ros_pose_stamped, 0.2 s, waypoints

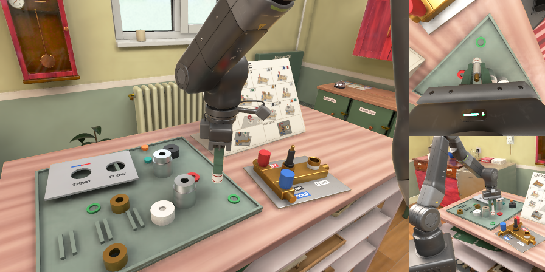R 455 223 93, 0 0 -100, -100 4 0, 16. Base. Camera -36 252 418, 89 1 -45, 3 -100 3
pose: {position: {x: 0.4552, y: 0.2229, z: 0.0933}, orientation: {x: 0.691, y: -0.723, z: 0.000, w: 0.001}}
gripper: {position: 0.0162}
base: {forward: 0.0000, left: 0.0000, turn_left: 0.000}

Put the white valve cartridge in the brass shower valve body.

pose: {position: {x: 0.4630, y: 0.1773, z: 0.1138}, orientation: {x: 0.691, y: -0.723, z: 0.000, w: 0.002}}
gripper: {position: 0.0003}
